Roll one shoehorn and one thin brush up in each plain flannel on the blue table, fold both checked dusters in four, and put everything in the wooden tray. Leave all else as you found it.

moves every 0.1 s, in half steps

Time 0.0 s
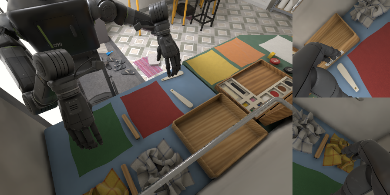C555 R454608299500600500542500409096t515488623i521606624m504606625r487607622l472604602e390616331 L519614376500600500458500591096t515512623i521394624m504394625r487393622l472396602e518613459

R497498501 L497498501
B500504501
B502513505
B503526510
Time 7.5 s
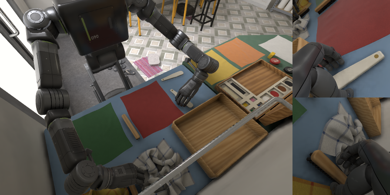C555 R481659263517594470587500548037t515521624i521572625m504573625r488573622l473574609e409608325 L547661363500600500577500564051t515486624i521420625m504420625r488419622l472419609e548626448

Rt500504500i500495500m500496500r500495500l500495500 Lt500496500i500505500m500505500r500505500l500505500
Rt500504500i500495500m500496500r500495500l500495500 Lt500496500i500505500m500505500r500505500l500505500
Ri500495500m500496500r500495500l500495500 Lt500496500i500505500m500505500r500505500l500505500
Rt500504500i500495500m500496500r500495500l500495500 Lt500496500i500505500m500505500r500505500l500505500
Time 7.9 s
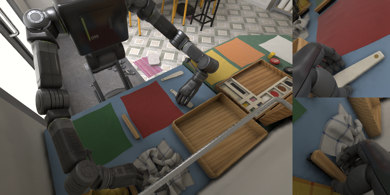C555 R481659263517594470587500548027t515525624i521566625m504568625r488566622l472568609e409608325 L547661363500600500577500564040t515481624i521425625m504426625r488426622l472425609e548626448

Rt500504500i500495500m500496500r500495500l500495500 Lt500496500i500505500m500505500r500505500l500505500
Ri500495500m500496500r500495500l500495500 Lt500496500i500505500m500505500r500505500l500505500
Rt500504500i500494500m500496500r500495500l500495500 Lt500496500i500505500m500505500r500505500l500505500
Rt500499500i500500499m500496500r500495500l500495500 Lt500496500i500506500m500505500r500505500l500505500
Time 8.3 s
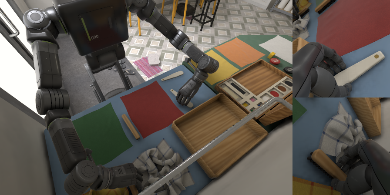C555 R481659263517594470587500548020t515527624i521562626m504563625r488560622l472562609e409608325 L547661363500600500577500564031t515477624i521431626m504432625r488432622l472431609e548626448

Ri500500499m500496500r500495500l500495500 Lt500496500i500506500m500505500r500505500l500505500
Rt500503499i500497499m500501500 L500500500t500501500i500506500m500499500r500505500l501505500
Rt500510498i500494499m500500499 Lt500499500i500501500m500501500r500506500l501504500
Rt501515497i500491498m500499499 Lt500493499i500503499m500502499r500502500
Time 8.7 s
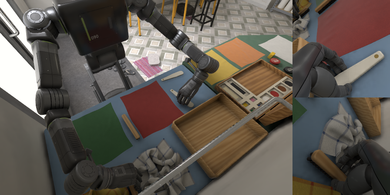C555 R481658263517594470587500548020t515527624i521561625m504562625r488556622l472557609e409608325 L547661362500600500577500564029t515478625i521435626m504433626r488437622l473437609e548626447

Rt501517496i499490498m500497499 L499500502t501486497i500505498m500504499
Rr500497499 Lt501483496i500508497m500504498r500503499
Ri499490497m500497499r500496498
Lm500505499l500501500
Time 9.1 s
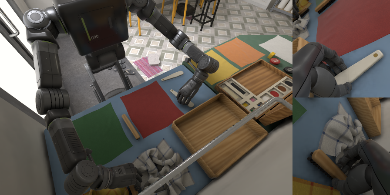C555 R481658263517594470587500549018t515528624i521560626m504561625r487557622l472557609e409608325 L548661362500600500577500564025t516475624i521436625m504435625r487437622l473438609e548626448

Li499508498m500505499
Rr501497499 Lr501504499
hold
R497494501 L497496501
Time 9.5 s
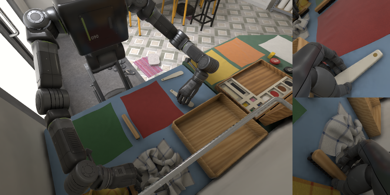C555 R481658263517594470587500549018t515528625i521560626m504561625r487556622l472557609e409608325 L547661362500600500577500564025t516475624i521436625m504435625r487437622l473439609e548626448

R497484501 L497488501
R497472503 L499478502
R496462505 L499470502
R494460506 L497468501t499485496
